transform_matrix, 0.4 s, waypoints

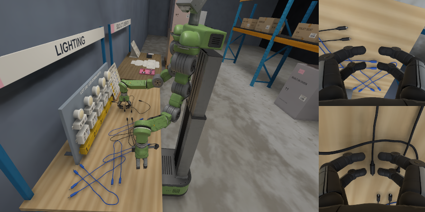R 500 -210 799, 0 0 -100, -98 -22 0, 22, tips 19 -19 130, 18 19 131, -18 19 130, -18 -19 131. L 271 489 919, 0 -1 -100, -18 98 -1, 22, tips 18 19 130, 18 -19 131, -18 -19 131, -18 19 131. Base. Camera 239 1014 1636, -5 -84 -54, -100 0 10
right matrix: 0.216 -0.976 0.000 0.500 -0.976 -0.216 0.004 -0.210 -0.004 -0.001 -1.000 0.799; gripper: 0.022; thumb: 0.019 -0.019 0.130; index: 0.018 0.019 0.131; middle: -0.018 0.019 0.130; ring: -0.018 -0.019 0.131
left matrix: -0.985 -0.175 0.000 0.271 -0.175 0.985 -0.006 0.489 0.001 -0.005 -1.000 0.919; gripper: 0.022; thumb: 0.018 0.019 0.130; index: 0.018 -0.019 0.131; middle: -0.018 -0.019 0.131; ring: -0.018 0.019 0.131
base: 0.000 0.000 0.000

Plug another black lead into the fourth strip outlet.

right matrix: 0.209 -0.978 -0.005 0.499 -0.978 -0.209 0.003 -0.209 -0.004 0.004 -1.000 0.775; ring: -0.018 -0.020 0.131
left matrix: -0.985 -0.175 -0.001 0.272 -0.175 0.985 -0.005 0.489 0.002 -0.005 -1.000 0.918; index: 0.018 -0.020 0.131; middle: -0.018 -0.020 0.131
